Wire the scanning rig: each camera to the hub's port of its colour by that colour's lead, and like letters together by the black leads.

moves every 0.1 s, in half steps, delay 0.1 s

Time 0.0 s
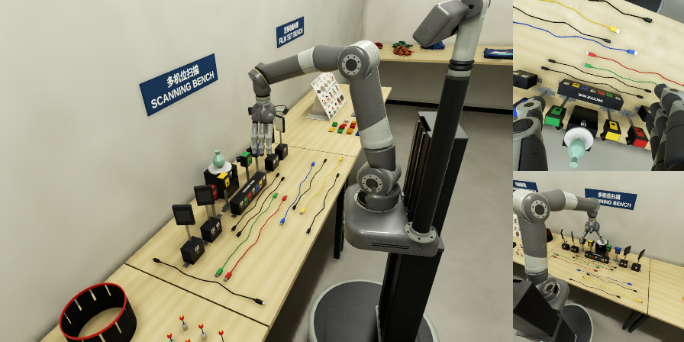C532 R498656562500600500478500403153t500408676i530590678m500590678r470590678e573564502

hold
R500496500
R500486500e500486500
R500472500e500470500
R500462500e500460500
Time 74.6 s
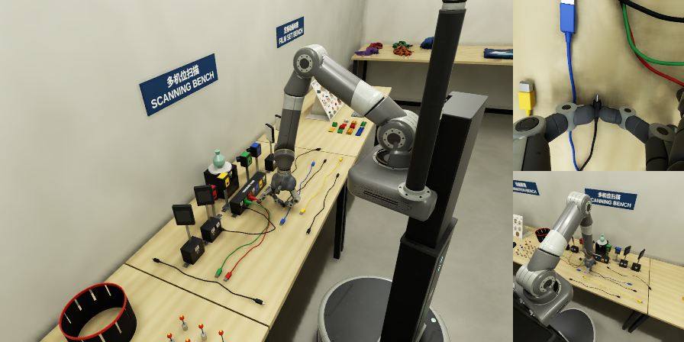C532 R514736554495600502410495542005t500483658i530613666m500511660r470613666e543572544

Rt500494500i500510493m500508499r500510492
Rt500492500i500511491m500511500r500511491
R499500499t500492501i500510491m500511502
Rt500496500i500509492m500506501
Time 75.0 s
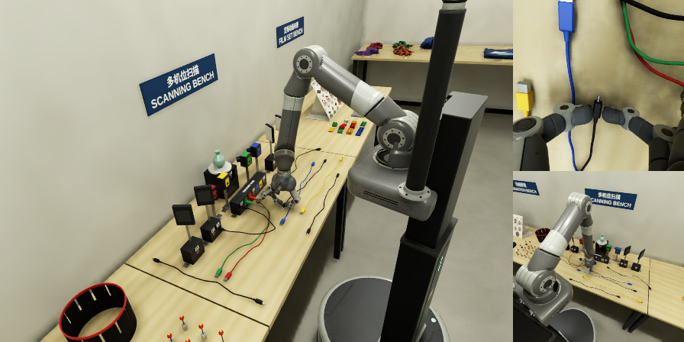C532 R514737554495600502410495543015t500479658i530619662m500517659r470621660e543573545

Ri500509492
Ri500507494
R496490501i500508493
R496476501i500508492
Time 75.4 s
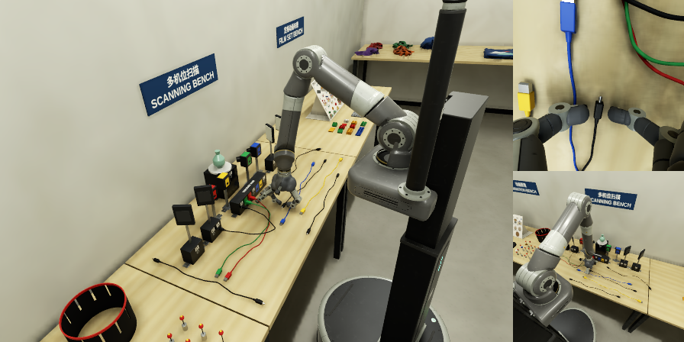C532 R514737554496600502410495543024t500475657i530622659m500523660r470624657e543573545

R498462504t500502500i500504496m500498499
R498454510497498503500t500506498i500502498m500491496r500496504
R501450513491498505500t500511495i500500499m500483491r500493506
R508452520487498507500t500514493i500496503m500479488r500493506
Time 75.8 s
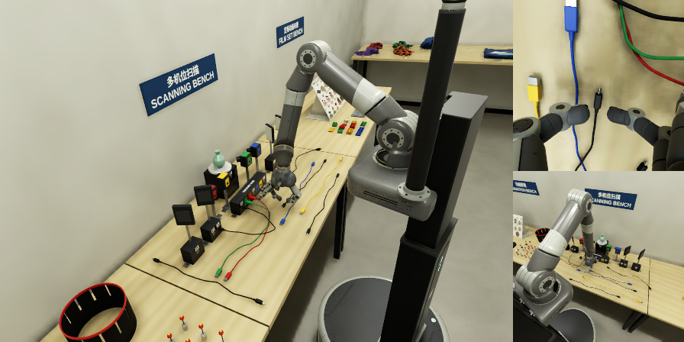C532 R514730555497600501410497543020t500477657i530619662m500520659r470624657e548568546

R512462524488498505500t500512495i500494505m500485493r500492506
R511478520t500494504i500511490m500512508r500506495
R507490513497500500500i500512489
Ri500510491
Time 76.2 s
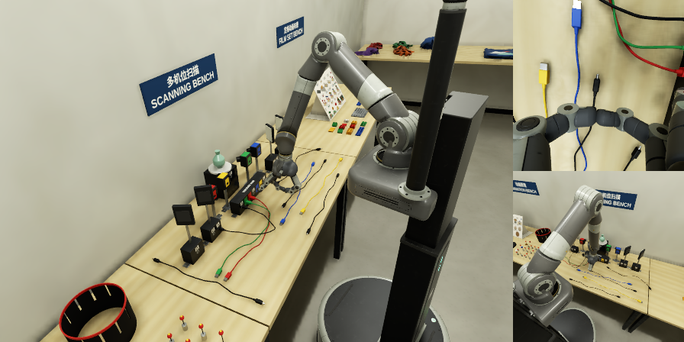C532 R516722559493600494409497542000t500486654i530615666m500507653r470617663e561564556

R500500503
hold
hold
hold
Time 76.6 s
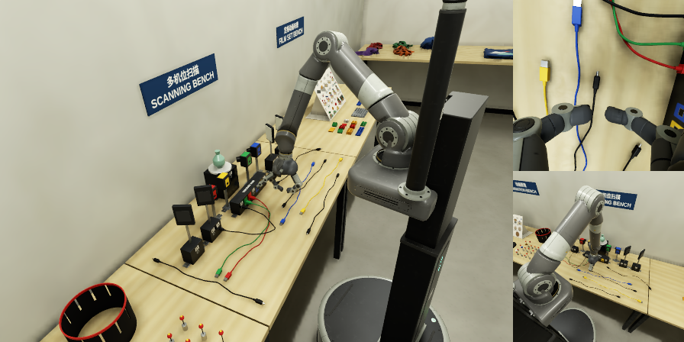C532 R516722560494600493410497543017t500479657i530624657m500519660r470624657e562564557

hold
R499500499
hold
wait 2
R501520499500502500500
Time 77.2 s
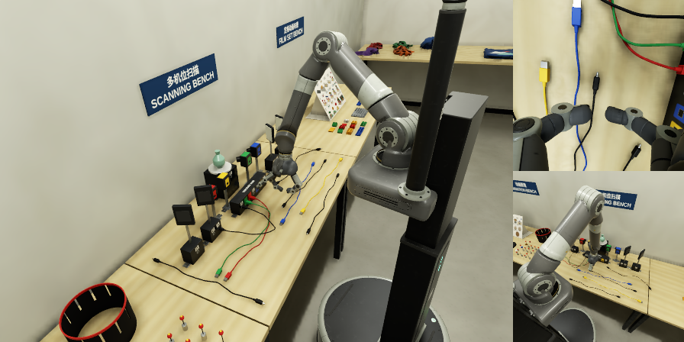C532 R516722560494600494410497543017t500479657i530625657m500519660r470624657e562564557

R503542497500506500500
R502552496500512500500
R503550497500516500500
R504542496
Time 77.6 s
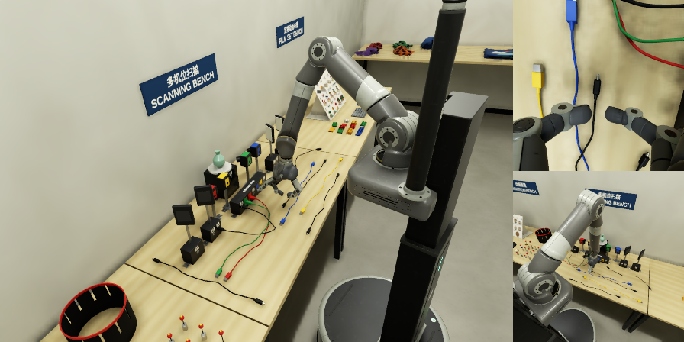C532 R516729560494600494412498547017t500479657i530625657m500519660r470624657e557569558

R503532497
R500522500
R500516500t500505500m500496500
R500510500t500506500
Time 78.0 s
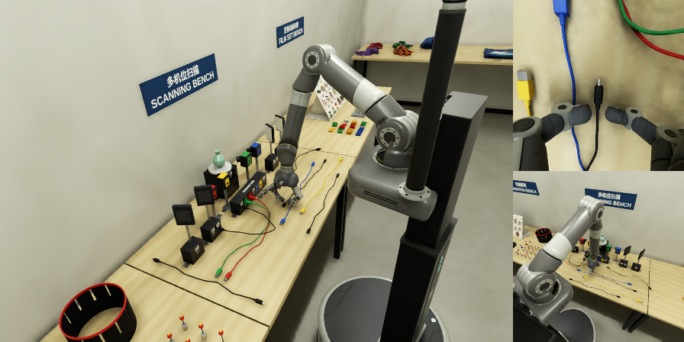C532 R517737559494600494414498551017t500479657i530625657m500519660r470624657e553575558

R500504500500502500500m500495500
Rm500495501
Rt500503500m500495500
Rm500495500
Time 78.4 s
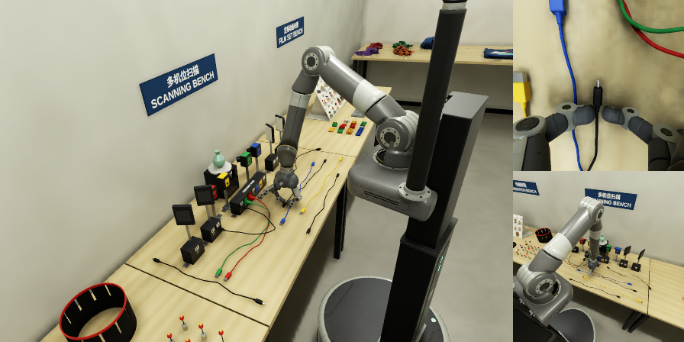C532 R516738559493600494414498551007t500484657i530625657m500514660r470624657e552576559

Rt500503500m500495500
Rt500504500m500495500
Rt500502499i500499501m500496498
Rt500503499i500497503m500495497r500498502
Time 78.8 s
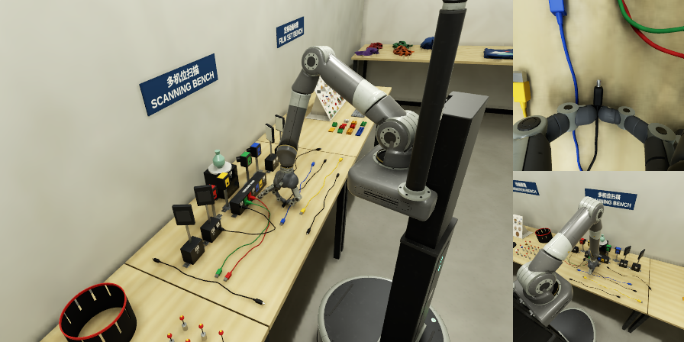C532 R516738559493600494414497551000t500486658i530625657m500509660r470624657e552576558

Ri500496504r500497503
R501494499i500495504
R501484499i500495504r500497502
R502470485500506500500
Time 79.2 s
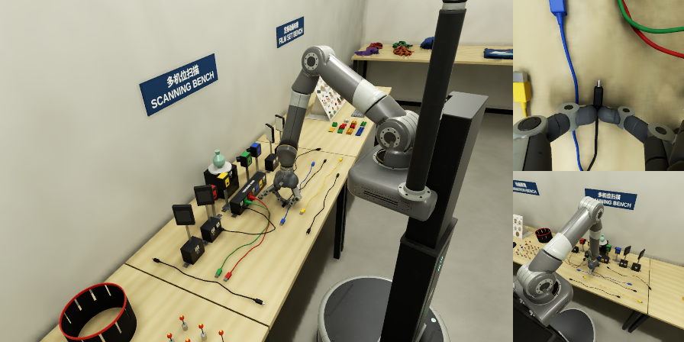C532 R516738559493600494414498551000t500486658i530621660m500509660r470622659e552575558

R503460468499516501500i500498502r500498502
R503460445497532500500r500497503
R504468428496548498500
R503476427497554500500r500500499
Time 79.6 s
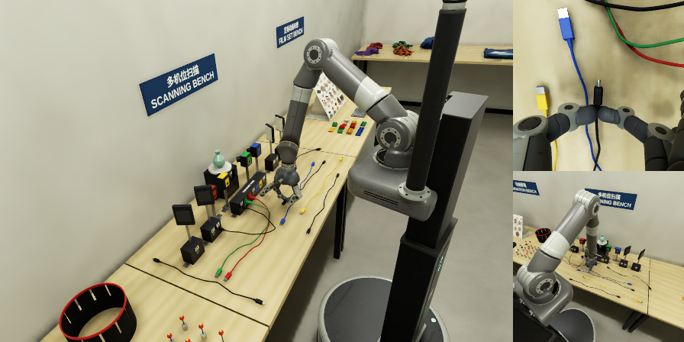C532 R517730552492599494422498563000t500486658i530618663m500509660r470620662e553567552

R502480432497554500500
R500476453496554498500
R494472479496554498500
R483474511497554500500
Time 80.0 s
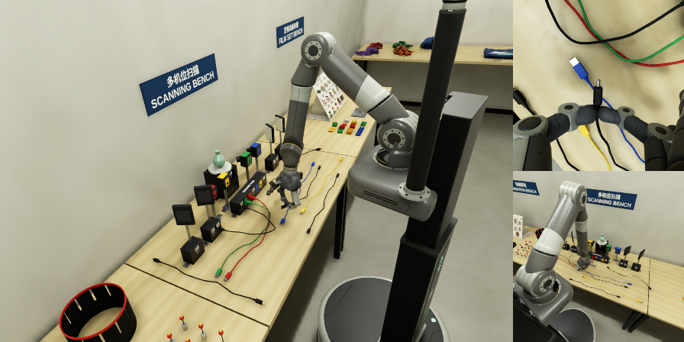C532 R517725538490599495455500589000t500486658i530617664m500509660r470615665e549560538

R475476537496552501500
R469488551496552501500
R468502557497554503500
R467518555497554503500
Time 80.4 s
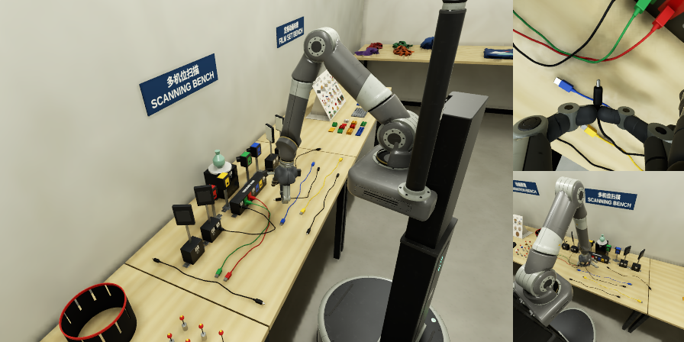C532 R512720544488599497496503600000t500486658i530617664m500509660r470614666e551558537

R467530555499552501500
R464538553500548503500
R463538543500540503500
R469528531500524503500
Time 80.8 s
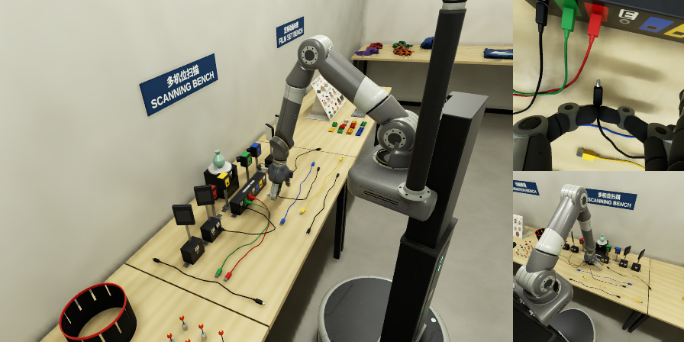C532 R504726556486599500536505593000t500486658i530617664m500509660r470614666e546565540

R474516519501508501500
R485506511501502501500
R494502503
hold
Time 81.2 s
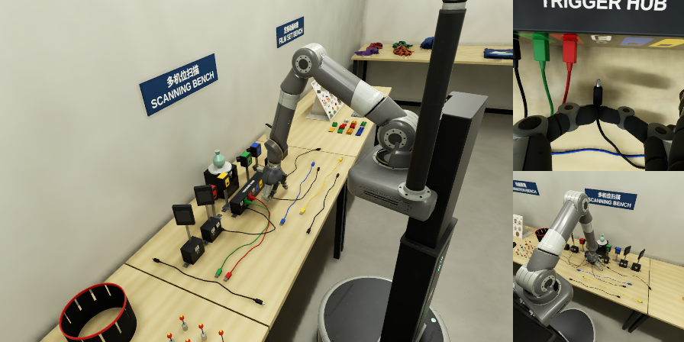C532 R499730562485599502547505588000t500486658i530617664m500509660r470614666e542571541

hold
R483498508500502497500
R465500519e486514494
R464500520499500499500e489518500
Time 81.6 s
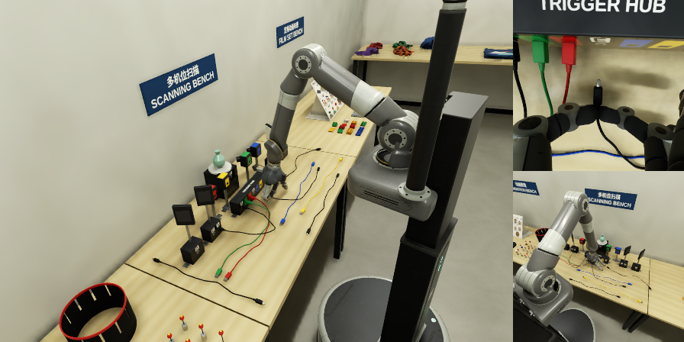C532 R497730562486599502547505588000t500486658i530617664m500509660r470614666e541571540

R473500517499500499500e489514497
R478498512e489512497
R483500508e493508498
R486500508500502500500e494508500
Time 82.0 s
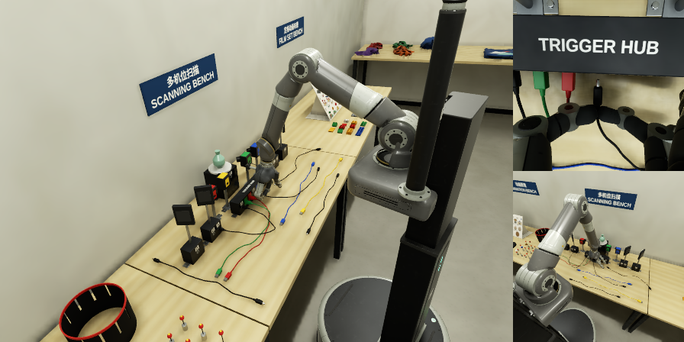C532 R491730566487599501547505588000t500486658i530617664m500509660r470614666e538575540

R488498508e497506500
R488500505500500500500e497506500
R488500505e497504500
R491498505
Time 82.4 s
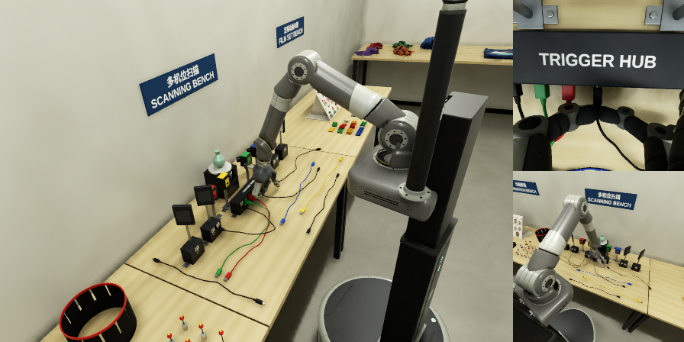C532 R488731567488599501548505587000t500486658i530617664m500509660r470614666e537576540

Rt500503498i500499500m500494497r500505496
Rt500504498i500499501m500493497r500504497
Ri500497502m500492496
R491500505t500505497i500496503m500491495r500502498
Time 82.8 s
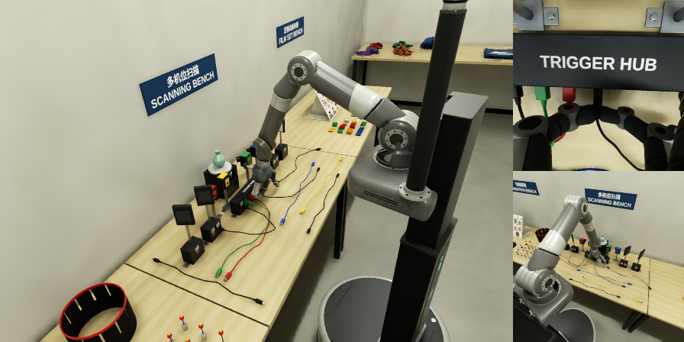C532 R488731567488599501548505588000t500486658i530616664m500509660r470616665e537576540

R487498512496508498500t500506497i500498501m500490495
R481496518490514498500i500497502m500490494
R474496522t500507496i500497502m500489494r500501499
R471494524
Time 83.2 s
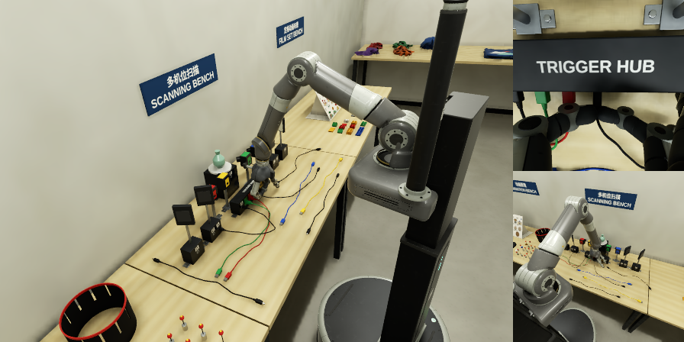C532 R487731568489599497553508585000t500486658i530613666m500508660r470613666e537578541

R475494523501502501500t500508495i500497502m500488493
R474492522t500509495i500497502m500487492r500503498
hold
Ri500497502m500485491r500502498
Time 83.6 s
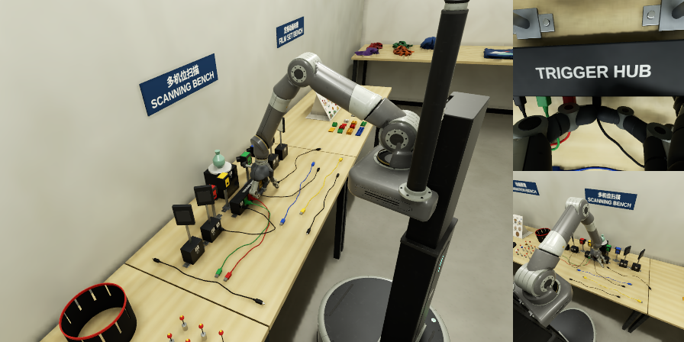C532 R486730568490599496553509584000t500486658i530609669m500508660r470612668e537579542

Rt500510494i500497502
hold
R478494520t500511494m500484490r500497502
R487494515t500508495i500504497m500489493r500501500
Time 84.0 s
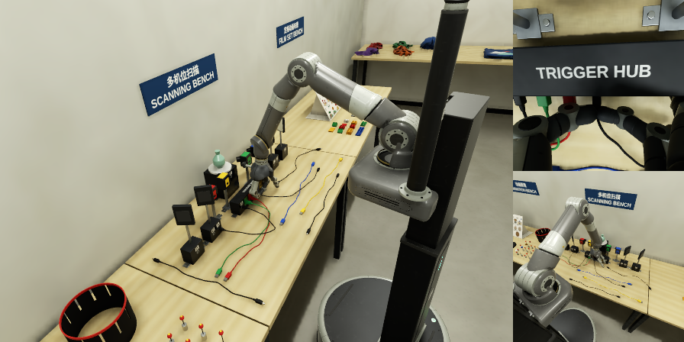C532 R486730568490599496553509584000t500486658i530606671m500508660r470613666e537578542

R497494508t500502498i500513491m500498498r500507495
R500494506t500493500i500515489m500510500r500512491
R500494508t500492500i500514489m500512500r500508493
R497496506t500492500r500505495
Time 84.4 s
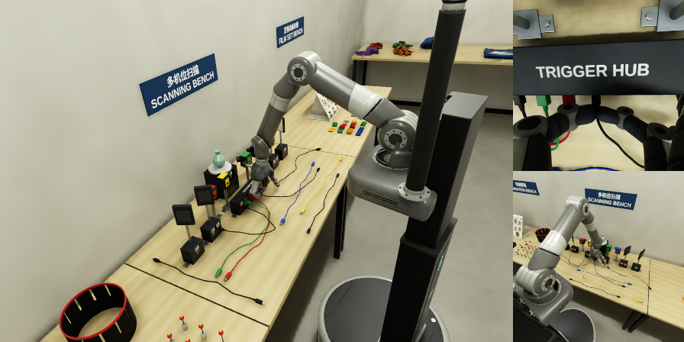C532 R487730568489599497553509584002t500484658i530617664m500509659r470619662e537577542

Rt500495499r500504496
Rt500496499m500501500
R497494500500498500500
R513474493501490499500t500500501
